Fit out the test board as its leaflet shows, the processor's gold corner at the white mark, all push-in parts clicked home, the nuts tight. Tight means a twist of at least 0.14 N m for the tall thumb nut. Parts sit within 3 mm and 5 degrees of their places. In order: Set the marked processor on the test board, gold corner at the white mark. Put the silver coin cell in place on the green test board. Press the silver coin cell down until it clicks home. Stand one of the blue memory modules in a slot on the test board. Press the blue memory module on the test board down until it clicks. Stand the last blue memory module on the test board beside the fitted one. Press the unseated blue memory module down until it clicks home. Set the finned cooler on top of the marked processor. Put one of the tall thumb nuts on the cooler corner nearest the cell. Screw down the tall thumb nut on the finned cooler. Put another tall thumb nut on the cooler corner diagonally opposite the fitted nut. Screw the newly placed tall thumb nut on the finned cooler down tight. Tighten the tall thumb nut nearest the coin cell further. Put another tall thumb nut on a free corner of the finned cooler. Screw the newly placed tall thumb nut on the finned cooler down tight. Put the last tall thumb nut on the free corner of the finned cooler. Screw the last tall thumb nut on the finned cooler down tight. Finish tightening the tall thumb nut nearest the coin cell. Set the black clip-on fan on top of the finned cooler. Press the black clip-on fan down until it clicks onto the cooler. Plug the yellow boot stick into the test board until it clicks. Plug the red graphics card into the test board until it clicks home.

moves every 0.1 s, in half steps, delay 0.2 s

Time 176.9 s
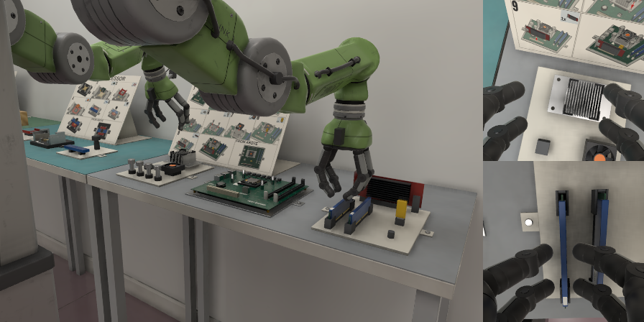C514 R552560432500600501582500442017t518483647i518516647m482516646r482483646e500502374 L446541533518590539591500457070t518543647i518457646m482458647r482543646e411496436

R496526498500498500500
R499520498
R499512498
hold
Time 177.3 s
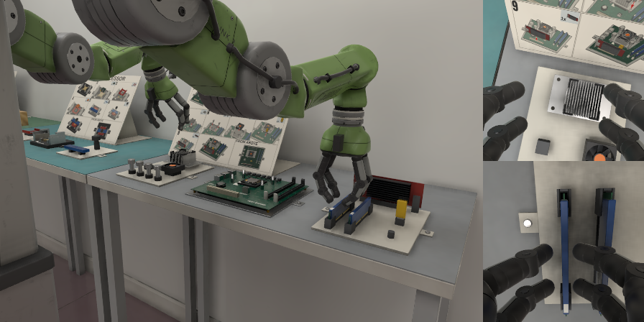C514 R552564432500600500582500443017t518483647i518516647m482516646r482483646e500504374 L446541533518590539591500457070t518543647i518457646m482458647r482543646e411496436

hold
Rt500503500i500497500m500498500r500502500
Rt500505500i500495500m500496500r500504500
Rt500505500
Rt500505500i500495500m500496500r500504500
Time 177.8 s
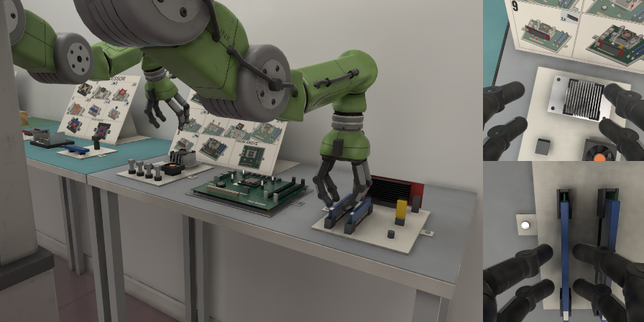C514 R552565432500600500582500443014t518485647i518515647m482516646r482484646e500504374 L446541533518590539591500457070t518543647i518457646m482458647r482543646e411496436

Rt500505500i500495500m500496500r500504500
Rt500505500i500495500m500496500r500504500
Rt500500499i500500499m500495500r500504500
Rt500500499i500500499m500495500r500504500
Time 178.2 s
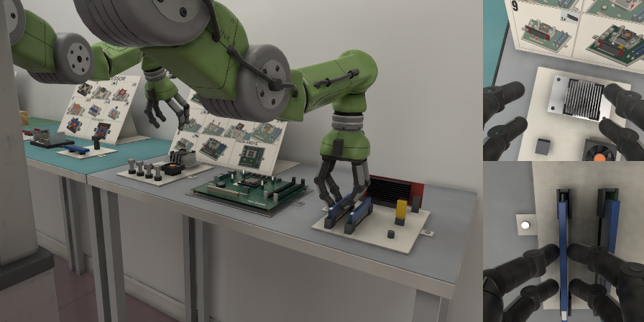C514 R552565432500600500582500443004t518491647i518511647m482511646r482489646e500504374 L446541533518590539591500457070t518543647i518457646m482458647r482543646e411496436

Rt500503499i500496499m500498499r500501500
Rt500520491i500473487m500476487r500523487
Rt500534479i500455467m500458467r500542468
Rt500541467i500447448m500449449r500551450
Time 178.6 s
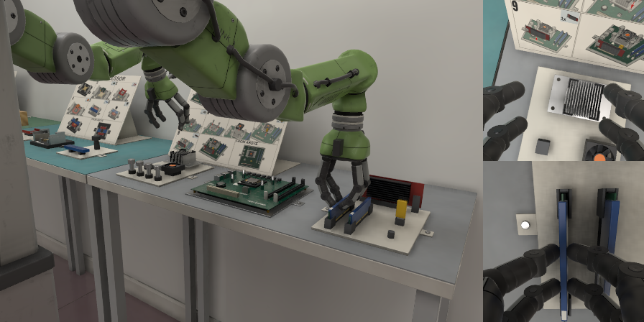C514 R552565432500600500582500443002t518492647i518509647m482509647r482491646e500504374 L446541533518590539591500457070t518543647i518457646m482458647r482543646e411496436

Rm500450450r500549452
Rm500450451
Rr500548453
Rt500538469r500548454
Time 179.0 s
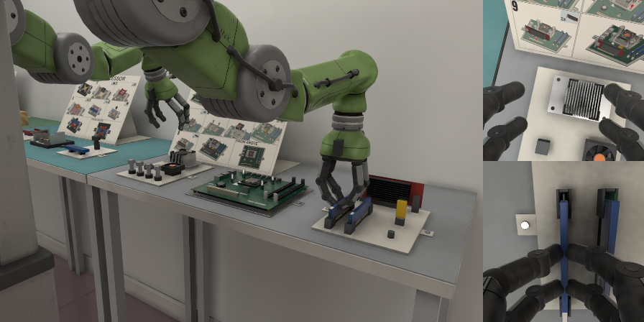C514 R552565432500600500583500444000t518494646i518509646m482508645r482493645e500504374 L446541533518590539591500457070t518543647i518457646m482458647r482543646e411496436

hold
R499496498
R499482498
R496464501
R488448514
R475446530
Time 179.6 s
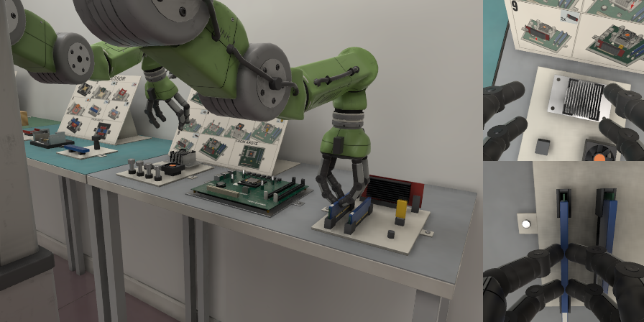C514 R551562432500600501582500443000t518494645i518509646m482508645r482493645e500503374 L446541533518590539591500457070t518543647i518457646m482458647r482543646e411496436

R453464558
R431486583498500501500
R422498594
R422500594
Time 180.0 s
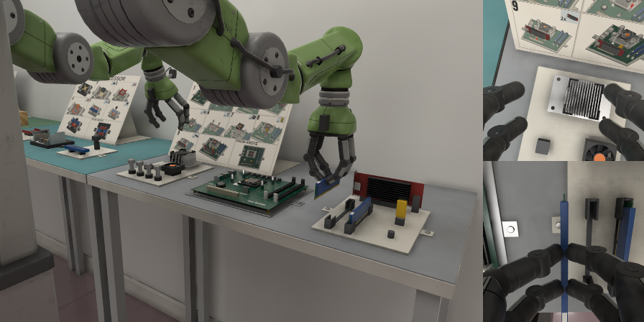C514 R542554444500600500582500443000t518494645i518509646m482508645r482493645e500500380 L446541533518590539591500458070t518543647i518457646m482458647r482543646e411496436

R428502588
R437504574
R457514550 L499498496
R477522523
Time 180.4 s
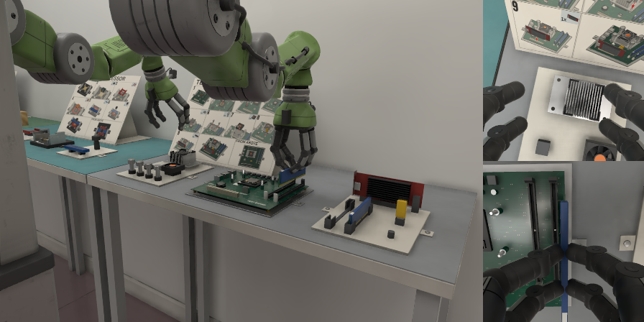C514 R527555463500600499583499444000t518494645i518509646m482508645r482493645e498499392 L446541534518590539591500458070t518543647i518457646m482458647r482543646e411496436

R491518509
hold
hold
hold
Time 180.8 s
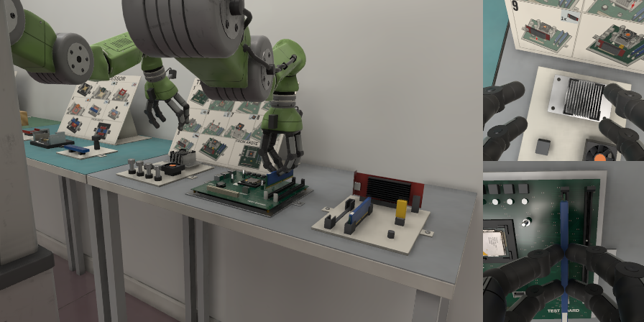C514 R524559467500600499582500443000t518494645i518509646m482508645r482493645e498500394 L446541533518590539591500457070t518543647i518457646m482458647r482543646e411496436

R502508496502498499500
R502516496
R501522494
R499520496
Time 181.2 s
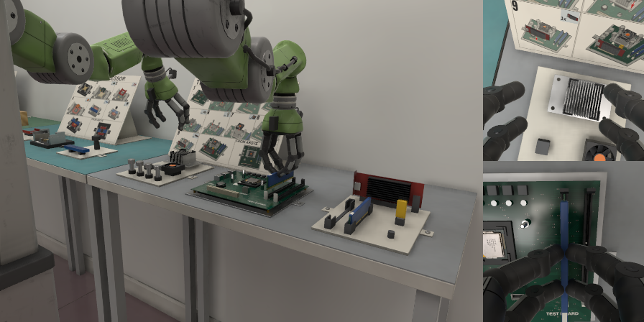C514 R524560467500600500583500444000t519494645i518509646m482508645r482493645e498500394 L446541533518590539591500457070t518543647i518457646m482458647r482543646e411496436

R500518497
hold
R500504497
R500498497t500530479i500455465m500457466r500540469
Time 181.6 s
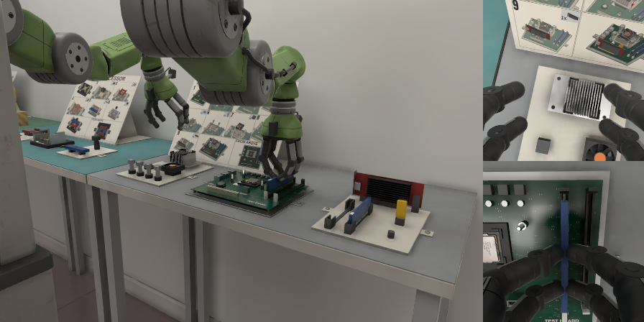C514 R524562467501600501583500444000t518494645i518509646m482508645r482493645e498501394 L446541533518590539591500458070t518543647i518457646m482458647r482543646e411496436

Rt500511495i500482492m500483492r500516493
R500498497t500499500i500500501m500500501r500501500
Rt500499500i500501500m500501500r500499500
Rt500499499i500501499m500501499r500499499
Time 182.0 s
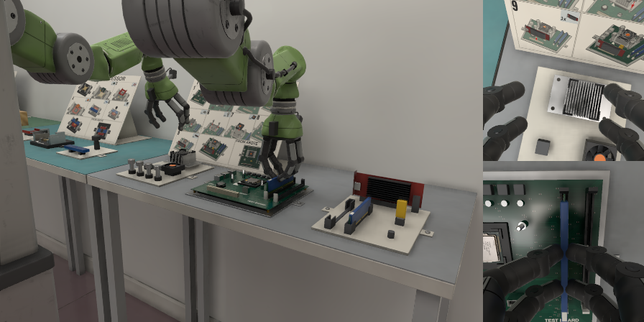C514 R524562467500600500583500444001t518492646i518510647m482509646r482492646e498501394 L446541533518590539591500457070t518543647i518457646m482458647r482543646e411496436

Rt500499499i500501499m500501499r500499499
Rt500498499i500502499m500502499r500498499
Rt500498500i500503500m500503500
Ri500502500m500502500
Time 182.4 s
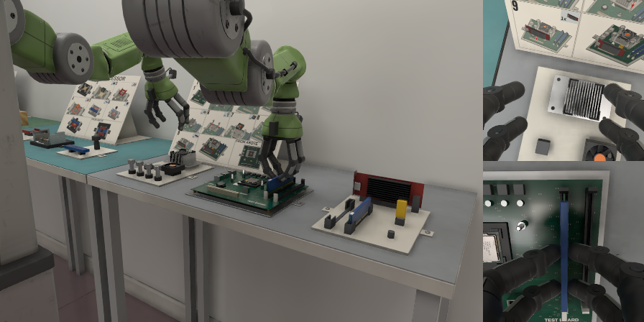C514 R524562467500600500583500444006t518490645i518512646m482511646r482489645e498501394 L446541533518590539591500457070t518543647i518457646m482458647r482543646e411496436

Rt500498500r500499500
Rt500498500r500498501
Rt500498501m500501501
Rt500498501r500498501
hold
Rr500499501
hold
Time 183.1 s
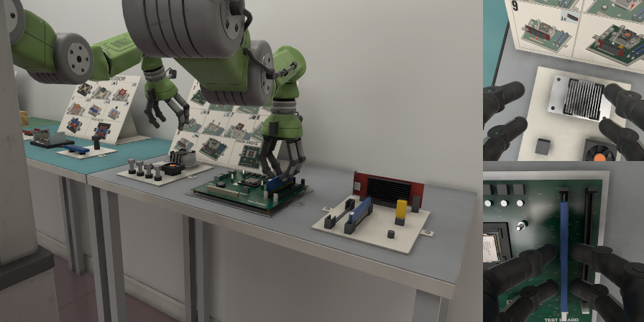C514 R524562467500600500583500444012t518486646i518514646m482514647r482486646e498501394 L446541533518590539591500457070t518543647i518457646m482458647r482543646e411496436

hold
R500488497
R500480497
R500476497
R499476498500502500500t500502500i500498500m500497500r500503500
R498484497500514500500t500504500i500495500m500495500r500505500
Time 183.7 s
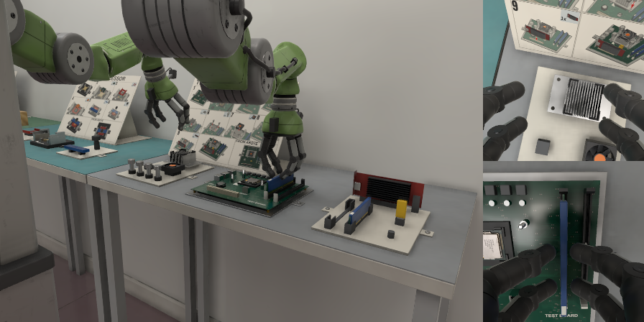C514 R524559467500600500583500444012t518486646i518514646m482514647r482486647e498500394 L446541533518590539591500457070t518543647i518457646m482458647r482543646e411496436

R497494500501532502500t500504500m500495500r500505500
R496500501501556502500t500504500i500495500m500494500r500505500
R494498502501574502500t500504500i500495500m500494500r500505500
R493500500500584503500t500504500i500495500r500505500
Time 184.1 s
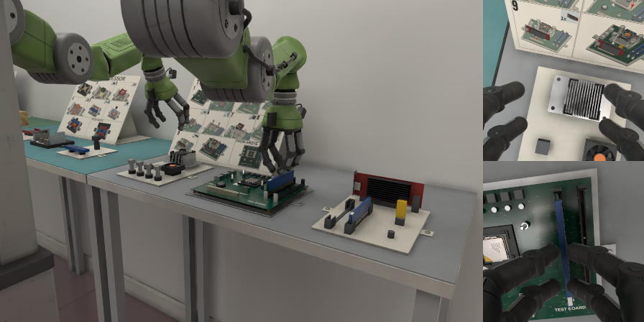C514 R524557467500600501567501426003t518490646i518509646m482509647r482491647e498500394 L446541533518590539591500457070t518543647i518457646m482458647r482543646e411496436

R494498502500590503500t500504500r500504500
R492498503500592503500t500504498i500493497m500492496r500507496
R492500503501592502500t500514493i500479489m500477488r500522488
R492500503500590503500t500509496i500486493m500484493r500515493
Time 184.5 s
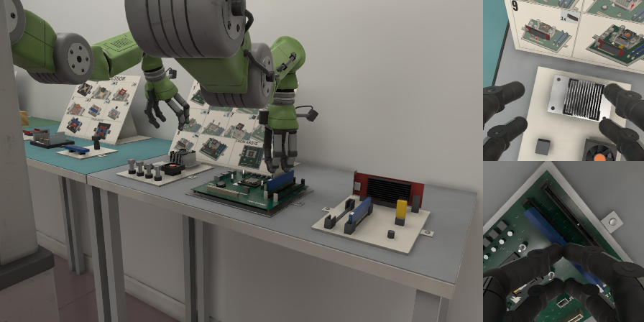C514 R522557468498600501509501400000t518493647i518506647m482506647r482494647e498503394 L446541533518590539591500457070t518543647i518457646m482458647r482543646e411496436

R494498502500582503500t500503499i500495498m500493498r500506498
R496498501500564503500t500502499m500494498
R497500500501546502500i500496498m500494497r500506497
R499506498500524500500m500494497
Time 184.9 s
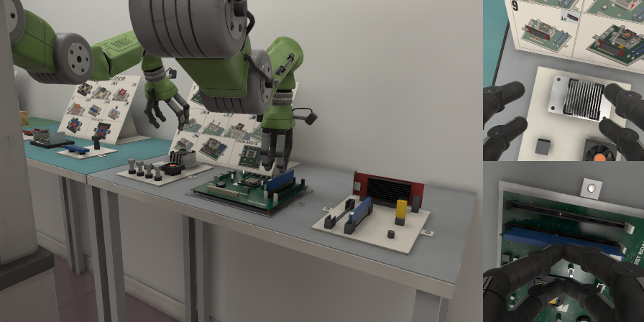C514 R521557469498600502452501412000t518493646i518506647m482506647r482494647e497505395 L446541533518590539591500457070t518543647i518457646m482458647r482543646e411496436

R500512497r500506497
R500516497m500495497r500505498
R500516497
R499522496t500507497i500488495m500487494r500513494
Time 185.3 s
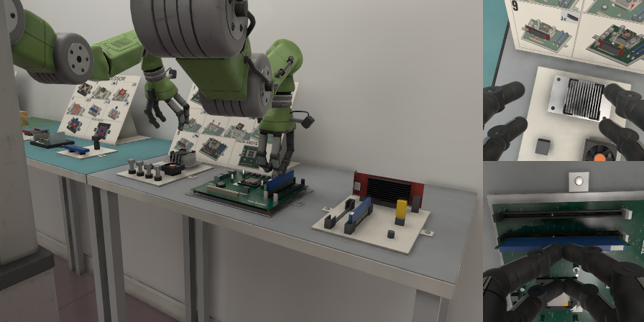C514 R521559469498600502443501418000t519494646i518506646m482506647r482493647e497506395 L446541533518590539591500457070t518543647i518457646m482458647r482543646e411496436

R499528496t500519489i500471483m500471481r500529482
R499534496t500529481i500459469m500458467r500542467
R499538496t500529480i500458468m500458465r500542466
Rt500528481i500459469
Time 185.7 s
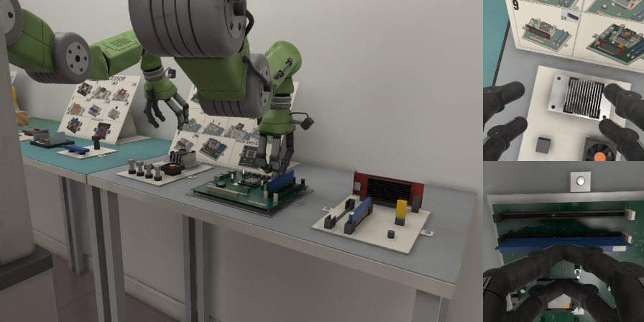C514 R521560469499600503442502418000t519496645i518505645m482505646r482495646e497506395 L446541533518590539591500457070t518543647i518457646m482458647r482543646e411496437

R500528493m500458466r500542466
hold
R500528493
R500526493
R500512493
R501492492t500528482i500459470m500458467r500541467
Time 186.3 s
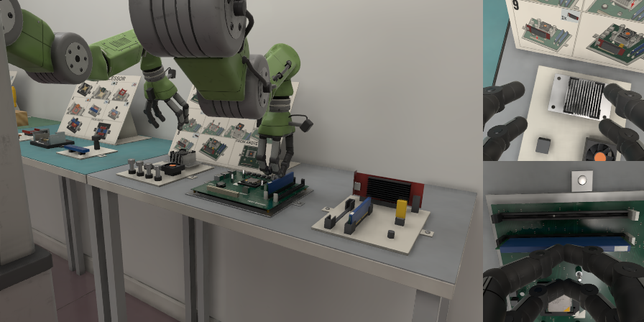C514 R521561469500600503443502418000t519496644i518505644m482504646r482495646e497506395 L446541533518590539591500457070t518543647i518457646m482458647r482543646e411496437

R505464487501498504500t500520488i500470480m500468478r500531478
R513438481502492503500t500502498i500492495m500491494r500509494
R533450457500462500500t500490501i500510501m500510500r500491500
R553476433500430497500t500489502i500512502m500512501r500489501
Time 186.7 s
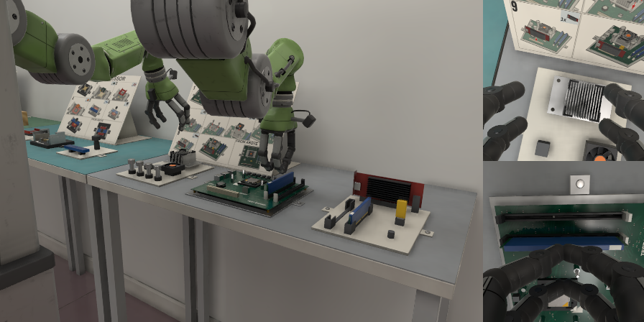C514 R522554468498600502445501417000t519495645i518505645m482505646r482495646e498505394 L446541534518591539590500457070t518543647i518457646m482458647r482543646e411496436

R570494419500412497500i500511502
R579500414500408497500m500506501
R582502412498408497500
R581502413498408497500
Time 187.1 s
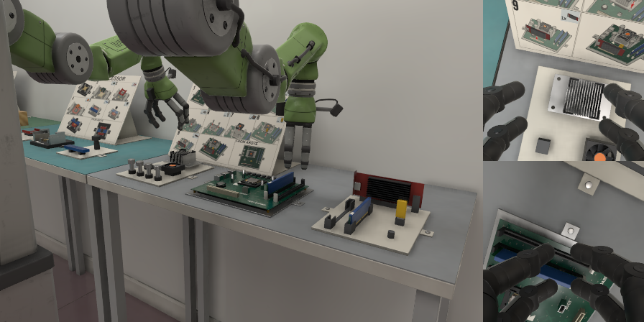C514 R536551452498600502500502400015t519484647i518516647m482516647r482485647e500503384 L446541533518590539590500457070t518543647i518457646m482458647r482543646e411496436

R579500414499408496500
R576502414499410496500
R563514426498422497500e510482476 Le501502502
R547528445498440497500
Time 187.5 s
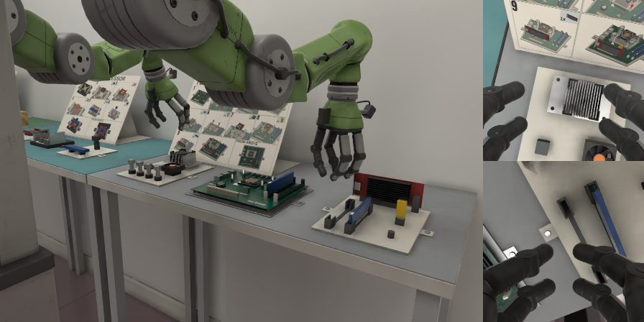C514 R553552434499600501562502422017t519484647i518516647m482516647r482484647e502500376 L446541533518590539590500457070t518543647i518457646m482458647r482543646e411496436

R528536468499464498500
R511538487
R502522499
R497506500
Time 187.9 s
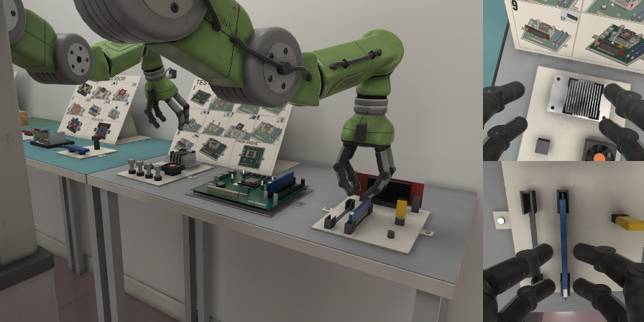C514 R560559426500600500582501443017t519484647i518516647m482516647r482484647e503500374 L446541533518590539591500457070t518543647i518457646m482458647r482543646e411496436

hold
hold
R499510498
R497522500499498498500
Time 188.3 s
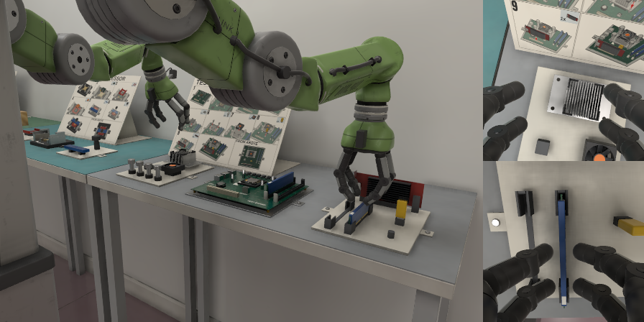C514 R560560426500600500582500443017t519484647i518516647m482516647r482484647e503500374 L446541533518590539591500457070t518543647i518457646m482458647r482543646e411496436

R497526500
R497522500
hold
R499502498
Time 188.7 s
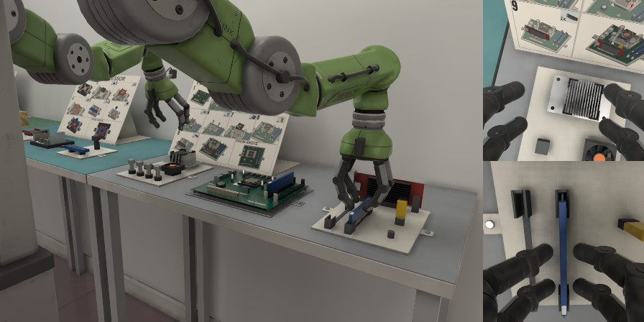C514 R560565426500600500582499443017t519484647i518516647m482516647r482484647e503502374 L446541533518590539591500457070t518543647i518457646m482458647r482543646e411496436

hold
Rt500503500i500497500m500497500r500503500
Rt500506500i500495500m500495500r500505500
Ri500495500m500495500r500505500
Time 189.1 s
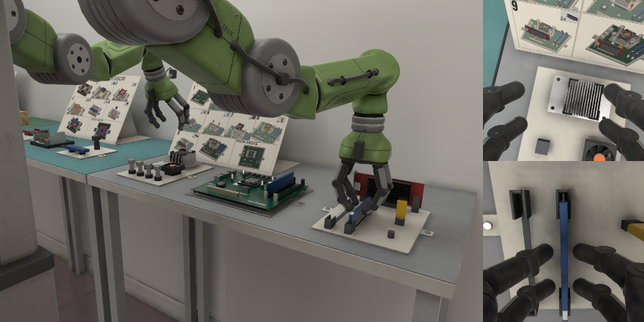C514 R560565426501600500583499444016t519484647i518516647m482516647r482484647e503502374 L446541533518590539591500457070t518543647i518457646m482458647r482543646e411496436

Rt500506500i500495500m500495500r500505500
Rt500506500i500495500m500495500r500505500
Rt500506500i500495500m500495500r500506500
Rt500500499i500499500m500499500r500503500
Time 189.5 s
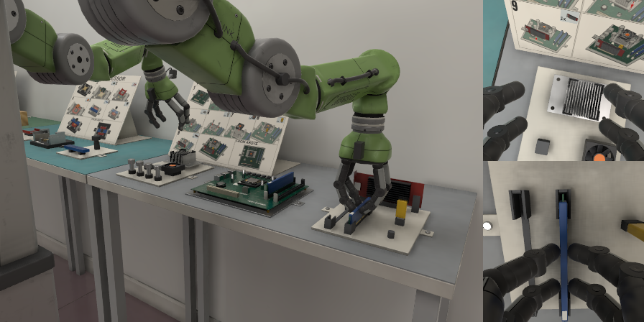C514 R560565426501600500583499443005t519491647i518511647m482511647r482489647e503502374 L446541533518590539591500457070t518543647i518457646m482458647r482543646e411496436

Rt500517491i500475487m500476487r500523487
Rt500532478i500456466m500456466r500542467
Rt500541466i500447447m500448447r500551447
Ri500448449m500449449r500550450
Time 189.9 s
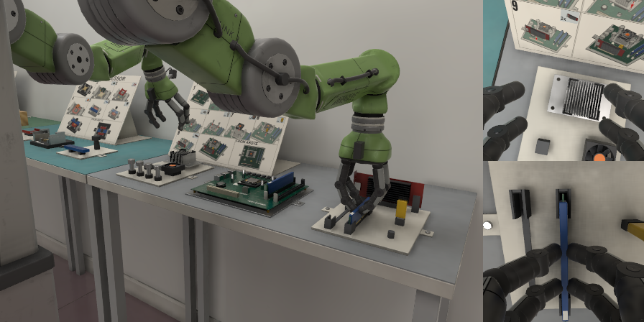C514 R560565426501600500583499444000t519493646i518509647m482509646r482493646e503502374 L446541533518590539591500457070t518543647i518457646m482458647r482543646e411496436

Rt500539468m500449450
Rr500549452
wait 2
R499480498
R496462501
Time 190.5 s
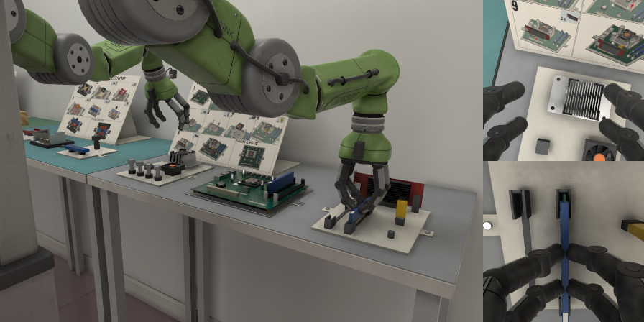C514 R560565426501600500583499444000t519494645i518509646m482509646r482494645e503502374 L446541533518590539591500457070t518543647i518457646m482458647r482543646e411496436

R484448516
R468446535
R445464564
R425488588
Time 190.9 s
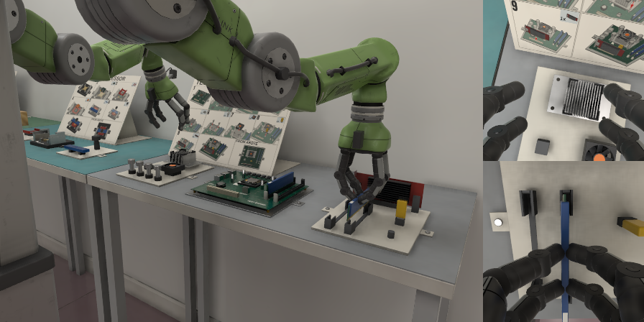C514 R558557429501600500583499443000t519494645i518509646m482508646r482494645e502499375 L446541533518590539591500457070t518543647i518457646m482458647r482543646e411496436

R417500598
R417502598
R423500592
R429502580
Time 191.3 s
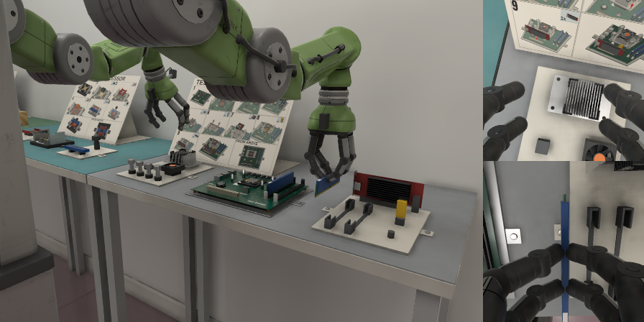C514 R542554447501600499583499444000t519494645i518509646m482508646r482494645e500498384 L446541533518590539591500458070t518543647i518457646m482458647r482543646e411496436

R451514555
R475524527t499538469i500448448
R491518509
R497506500
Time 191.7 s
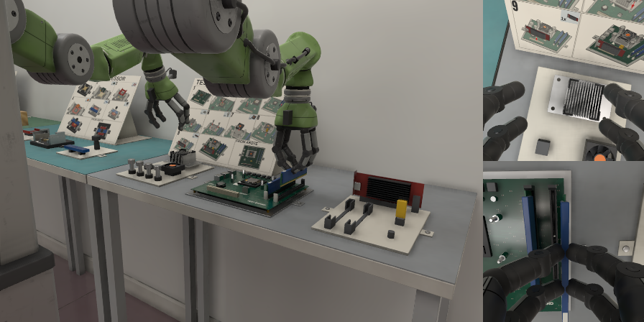C514 R530557462501600499583499444000t519494645i518509646m482508646r482494645e499498392 L446541534518590539591500457070t518543647i518457646m482458647r482543646e411496436

hold
hold
R502508499503500500500
R502518499501498502500
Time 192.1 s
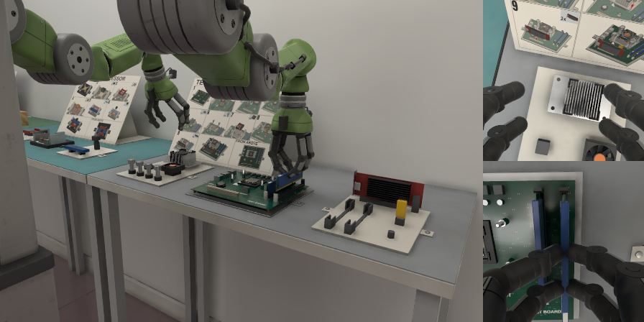C514 R529558463501600500583499444000t518494645i518509646m482508646r482494645e499499392 L446541533518590539591500457070t518543647i518457646m482458647r482543646e411496436

R502522499
R499520498
R500516497t500537470i500448449
hold
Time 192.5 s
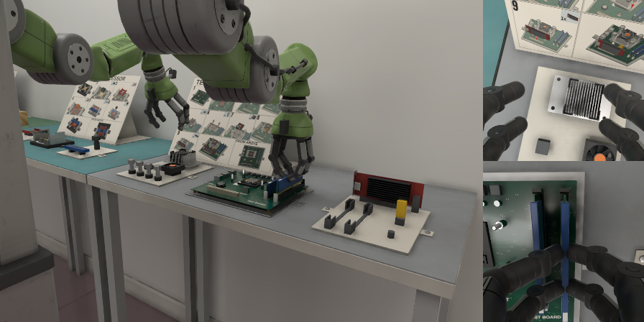C514 R529561463500600500583500444000t518494645i518509646m482508646r482494645e499500392 L446541533518590539591500457070t518543647i518457646m482458647r482543646e411496436

R500502497
R500498497500500500500t500530479i500456465m500457466r500541468
Rt500511495i500482492m500482492r500517492
Rt500499500i500500501m500500501r500501500
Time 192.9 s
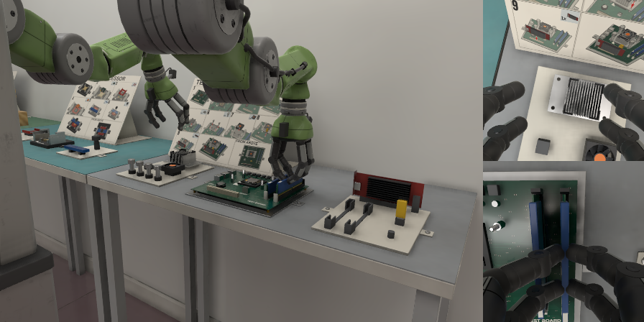C514 R529562463500600500583500444000t518494645i518509646m482508646r482494645e499500392 L446541533518590539591500457070t518543647i518457646m482458647r482543646e411496436

Rt500499500i500501500m500501500r500499500
R500500497t500499499i500501499m500501499r500499499
Rt500499499i500501499m500501499r500499499
Rt500497499i500503499m500503499r500498499
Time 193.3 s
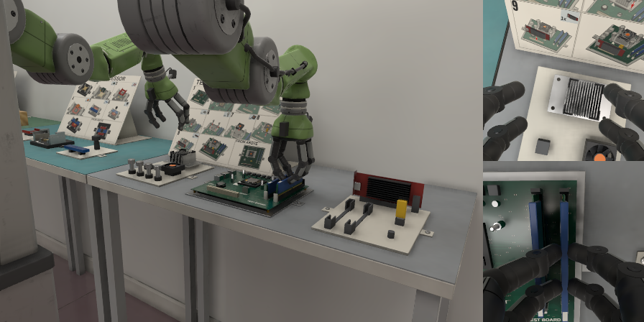C514 R529562463500600500583500444004t518491646i518511647m482511647r482491646e499500392 L446541533518590539591500457070t518543647i518457646m482458647r482543646e411496436

Rr500498500
Ri500502500m500502500r500498500
Rr500498500
Rt500498501r500498501
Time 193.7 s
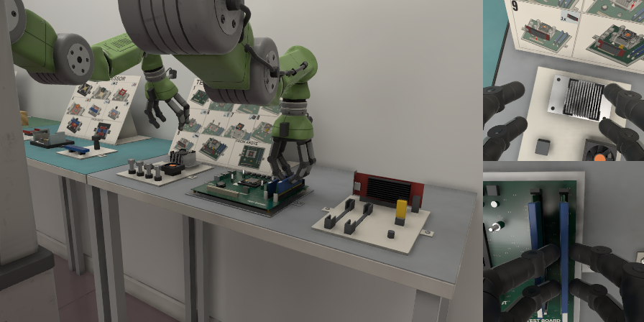C514 R529562463500600500583500444009t518489645i518514646m482513646r482489645e499500392 L446541533518590539591500457070t518543647i518457646m482458647r482543646e411496436

Rr500498501
Rm500501501r500498501
Rt500499501
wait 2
R500488497
R500480497r500498501
R499476498r500499500
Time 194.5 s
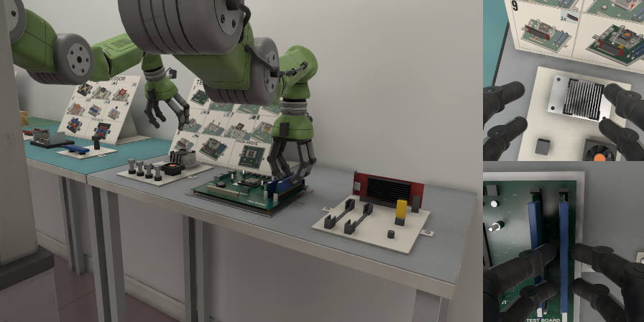C514 R529561463500600500583500444012t518486647i518514646m482515647r482486646e499500391 L446541533518590539591500457070t518543647i518457646m482458647r482543646e411496436

R499476498500502500500t500503500i500498501m500497500r500503500
R500484497500516500500t500505500i500496501m500495500r500506500
R502494496500534500500t500505500m500495500r500505500
R505500494499556498500t500505500i500494500m500494500r500505500
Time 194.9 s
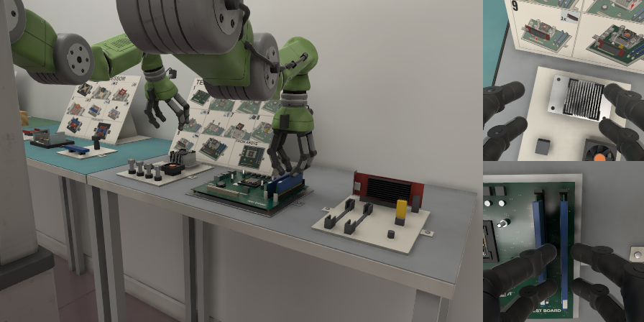C514 R529557463500600500580500440009t518489647i518513647m482513647r482488647e499499392 L446541533518590539591500457070t518543647i518457646m482458647r482543646e411496436

R507500493499574498500t500505500i500494500m500494500r500506500
R507500493499586498500t500504500i500494500m500494500
R507498493500590497500t500508497i500488495m500488495r500512495
R507498493500590497500t500520489i500472483m500472483r500527483
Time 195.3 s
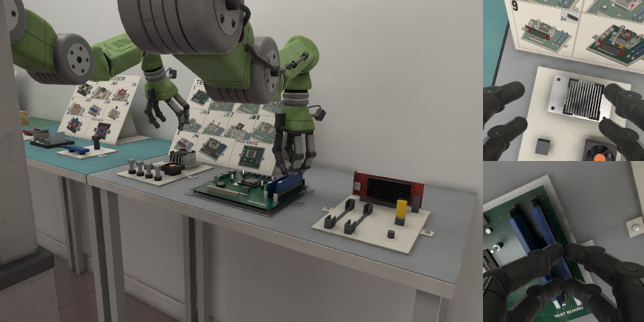C514 R531557462501600499541499409000t518494647i518508648m482507647r482493647e500501392 L446541533518590539591500457070t518543647i518457646m482458647r482543646e411496436

R507498493502590499500t500513493i500481490m500482490r500518490
R507498493500588497500t500507497i500490496m500490496r500510496
R504500492500582497500t500503499i500495498m500496498r500504498
R504500495500564497500t500502499
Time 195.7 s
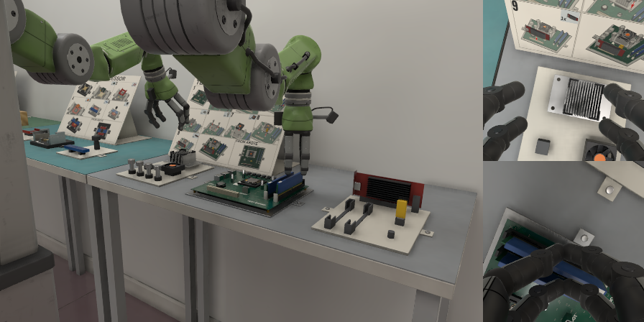C514 R532557461502600499475499403000t518496646i518506647m482505646r482495646e500503391 L446541533518590539591500457070t518543647i518457646m482458647r482543646e411496436

R504500495502546499500t500503498i500495497
R502506496500524500500t500503498
R500512497
R499516498i500495498m500496498r500504498
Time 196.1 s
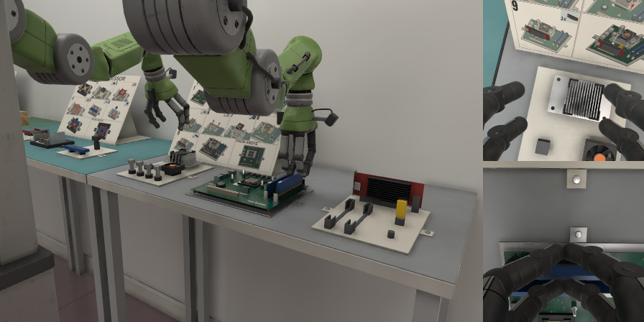C514 R533558460503600498443500418000t518494646i518507647m482506647r482494646e500504391 L446541533518590539591500457070t518543647i518457646m482458647r482543646e411496436

R499516498t500503498
R500522497
R502528496
R502532496
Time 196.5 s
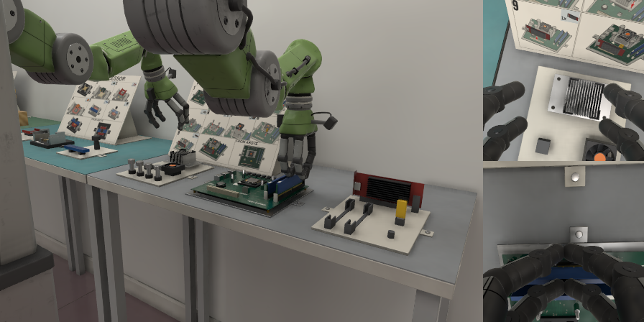C514 R533559461503600499443501418000t518494646i518507647m482507646r482494646e500505391 L446541533518590539591500458070t518543647i518457646m482458647r482543646e411496436

R501538494t500502499i500496498
R501538494
hold
hold
